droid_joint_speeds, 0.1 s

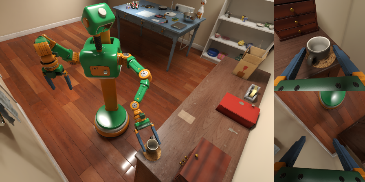R joints 149 21 -131 65 -37 104 -150, 366 -159 1010, 0 0 -100, 0 100 0, 80. L joints 93 39 -117 70 20 -48 -77, 624 322 838, 85 38 -37, 41 -91 0, 78. Torso joints 642. Camera 908 200 1554, -69 6 -72, 4 100 5

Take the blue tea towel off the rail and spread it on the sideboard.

[0.00, 0.00, 0.00, 0.00, 0.00, 0.00, 0.00, 0.00, 0.25, 0.32, 0.01, 0.83, -0.02, -0.48, -0.01, 0.02, 0.000]
